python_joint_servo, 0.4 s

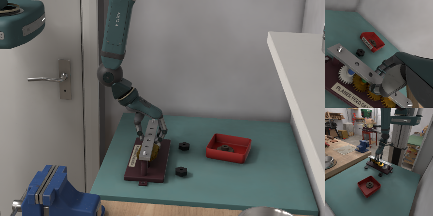R joints -2 70 119 -47 4, 490 36 81, 2 5 -100, 100 -2 2, 27, tips 15 25 124, 22 66 126, 4 67 125. Torso joints 936. Camera 639 -1455 775, -7 93 -37, 100 9 3
arm.servo_j([-0.043, 1.217, 2.083, -0.824, 0.074])
arm.gripper.move(0.027)
arm.move_thumb(0.015, 0.025, 0.124)
arm.move_index(0.022, 0.066, 0.126)
arm.move_middle(0.004, 0.067, 0.125)
torso.move(0.936)

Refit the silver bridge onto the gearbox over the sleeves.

arm.servo_j([-0.042, 1.217, 2.083, -0.823, 0.074])
arm.gripper.move(0.030)
arm.move_thumb(0.015, 0.022, 0.124)
arm.move_index(0.021, 0.068, 0.126)
arm.move_middle(0.004, 0.069, 0.125)
